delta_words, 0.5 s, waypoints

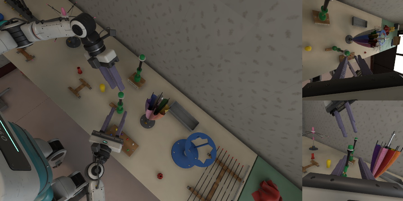R -5 733 248, 28 13 95, 96 -8 -27, 48. L -21 637 330, 45 81 -38, 69 -58 -43, 42. Base. Camera 935, 18 90 39, 98 -19 0

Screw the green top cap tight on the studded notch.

R left 9 down 1 away 36 tipaway 8 ccw 1 tipleft 3 L right 2 down 6 away 1 tipnear 10 ccw 31 tipleft 26
